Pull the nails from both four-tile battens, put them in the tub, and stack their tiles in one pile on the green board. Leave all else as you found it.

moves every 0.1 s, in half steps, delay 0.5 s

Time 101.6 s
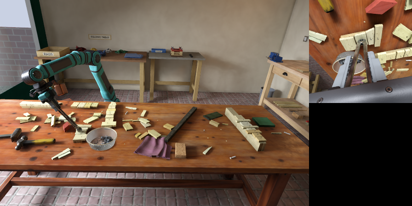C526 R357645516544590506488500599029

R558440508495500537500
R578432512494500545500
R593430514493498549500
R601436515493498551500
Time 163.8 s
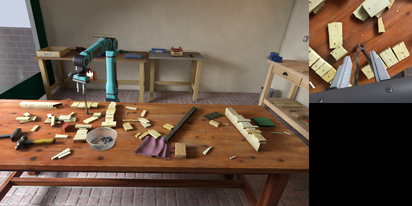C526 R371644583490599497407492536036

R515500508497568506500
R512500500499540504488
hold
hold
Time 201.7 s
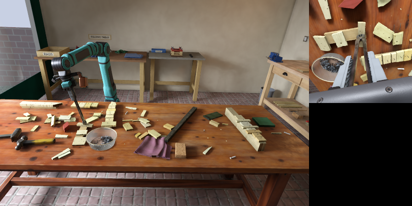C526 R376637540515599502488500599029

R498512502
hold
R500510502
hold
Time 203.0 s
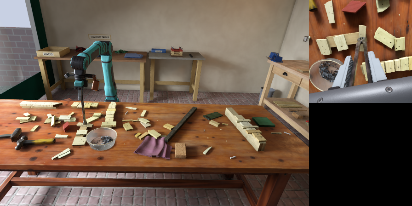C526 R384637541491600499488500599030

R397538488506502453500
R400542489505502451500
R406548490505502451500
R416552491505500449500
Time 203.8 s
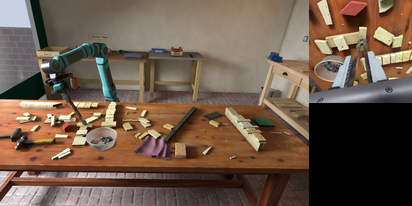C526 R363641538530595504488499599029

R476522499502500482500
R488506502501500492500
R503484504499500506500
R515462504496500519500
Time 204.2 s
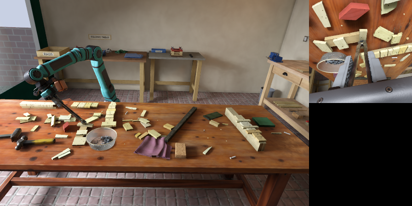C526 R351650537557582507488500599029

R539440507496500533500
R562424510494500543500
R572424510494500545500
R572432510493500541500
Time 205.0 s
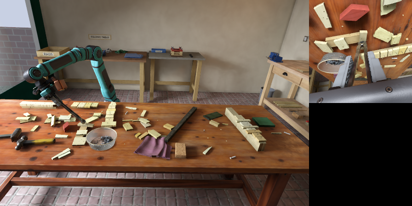C526 R353645537548587507488499599029

R568462511494500531500
R570462511494500531500
R582462513495500537500
R595462513495500541500
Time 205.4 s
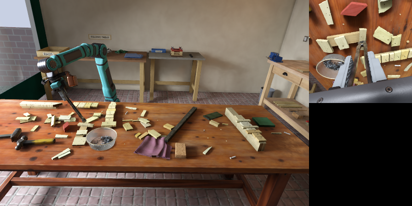C526 R363637538528596504488499599029

R592468512495500539500
R580474511494500533500
R551484507
hold
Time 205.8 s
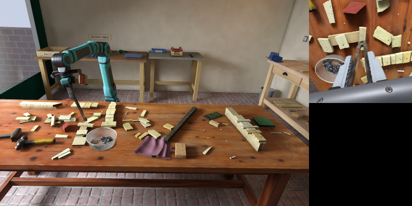C526 R374632540510599501488500599029

R510494503
R503494504500500502500
hold
hold
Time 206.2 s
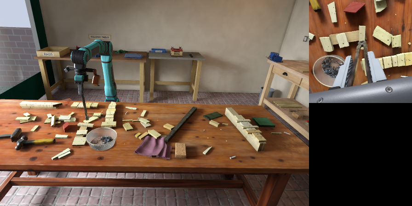C526 R387628541489599499488500599029

hold
hold
hold
R500496500
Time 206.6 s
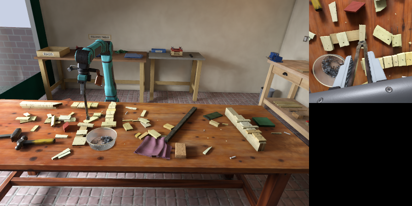C526 R389627541486599499488500599029

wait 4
R485496540500498502500
R472496576500496502500
R460494610498494500500
R456492623498492500500
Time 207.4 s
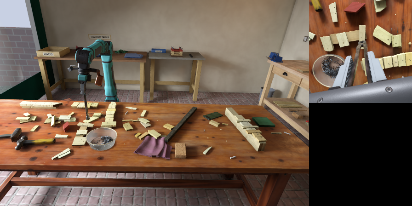C526 R389627541486599499488500599029

R454496625500492500500
R455496627500492500500
R455496627500494500500
R455496627500494500500
R456500625500494500500
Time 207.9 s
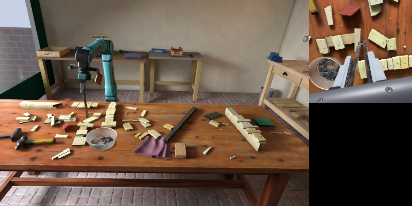C526 R385627552485599498486500599029

R457508619500494500500
R462524608500494500500
R466538595
R475550572
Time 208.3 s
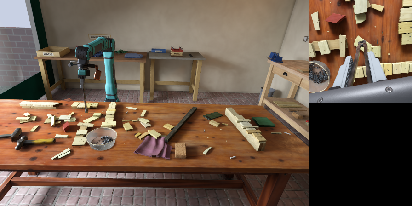C526 R379627569485599497482500598029

R482554549
R492554527
R496550513
R499540506
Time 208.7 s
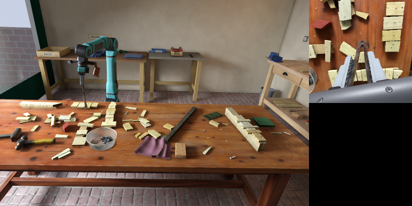C526 R371629589485599496478500598029

R501530504500498500510
R501518504500498500504
R500512502
R500510502
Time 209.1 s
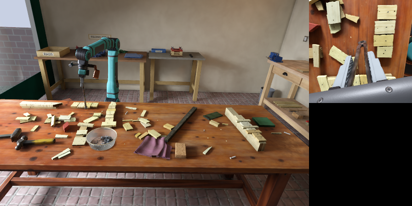C526 R368637596485599496478500598029

R500508502
R504510503500500498500
R507512505504502497537
R505512507514502500500
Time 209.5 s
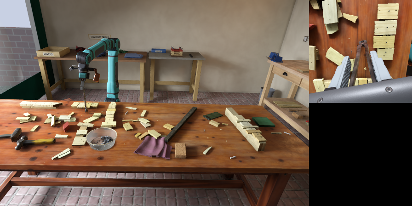C526 R368643597485599496477500597033

R503510510527502504540
R501510506540500509540
R500510500548500510526
R503514492550500511500
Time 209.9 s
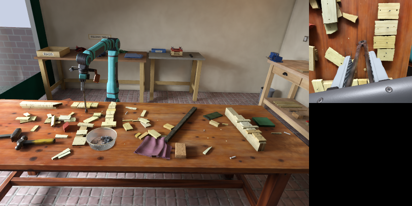C526 R368644597485599496477500597033

R504520485548500510500
R502528486540500509500
R501534492
R498536500519500504500
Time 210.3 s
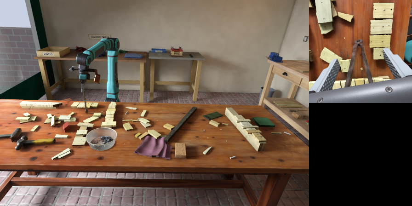C526 R369644598484598509478488597100

hold
hold
R495534511508500501500
R494524515502500500500
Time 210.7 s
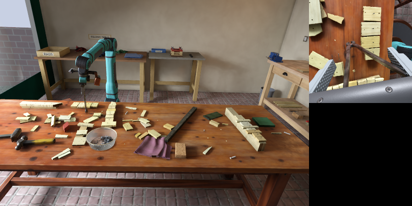C526 R370643595479594527479469593101

R493514521494500499500
R492512527488500498500
R492512531483500496500
R495512525
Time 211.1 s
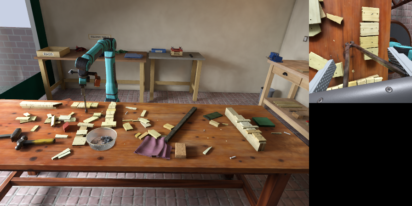C526 R370643594479593531480465591101

R496512517494500499500
hold
hold
hold
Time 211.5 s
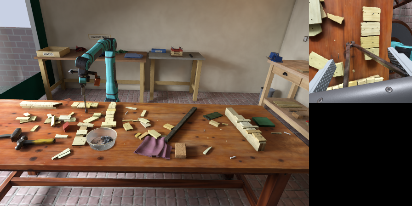C526 R370643596480595526479470593100

R497506504
R492502503504500499509
hold
R494502503
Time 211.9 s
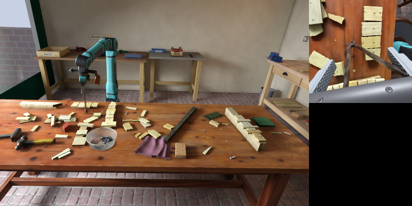C526 R369644598481596521478475595100

hold
R498502502500496502500
R494504497498470500500
R488504489494440497500
R485506482489416493500
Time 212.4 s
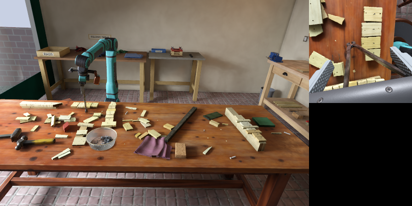C526 R368643598481596521478475594109

R489508475485406490500
R495508475480408487500
R501508476482416484500
R504506483486438488500
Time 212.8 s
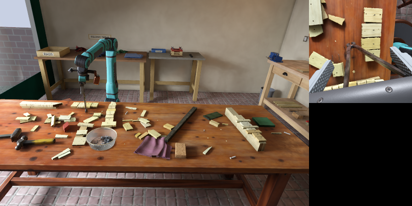C526 R368643597480596520475475594109

R503504490491462493460
R501502496496482497460
R500502500498492498460
R500502502500498500460
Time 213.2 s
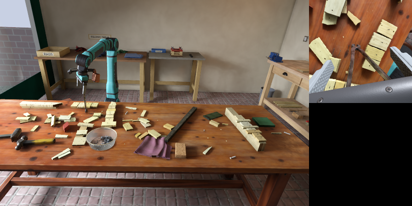C526 R366644594480598504436483575109

hold
hold
R502502502500504500500
R503500506500524500500
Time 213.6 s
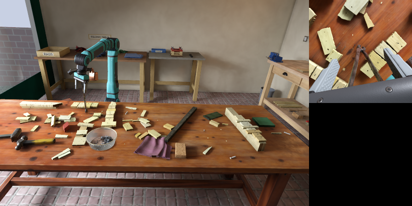C526 R366645591485599493417492555075

R503496508500548500500
R506496511500572502500
R507496509501588504500
R509496507501598504500
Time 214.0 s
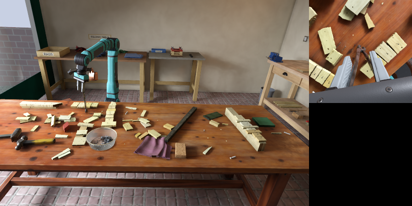C526 R366645591486599493417492555035

R508498503501596504500
R508498499501572504500
R505498495500542502488
R503498496
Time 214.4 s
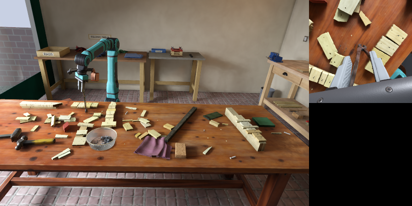C526 R367644592484599497433492573035

hold
hold
R500498502500500500476
hold
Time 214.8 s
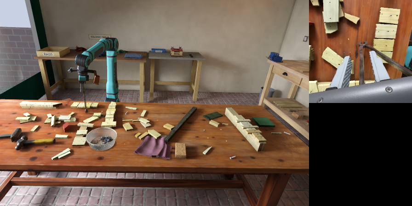C526 R368644592482598505473490596035

hold
R500498502
hold
hold
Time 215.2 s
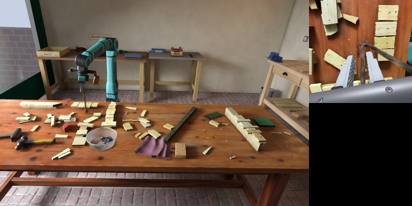C526 R368644592483598506478490597007

R500452502
R501410504502504500500
R501386506500514500500
R503394510500526500500
R504420514500540500500
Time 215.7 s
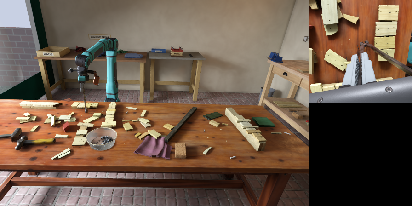C526 R368644592483598506478490597007

R504444518500552502500
R503466522500564502500
R503482524500570502500
R505492525500574500500
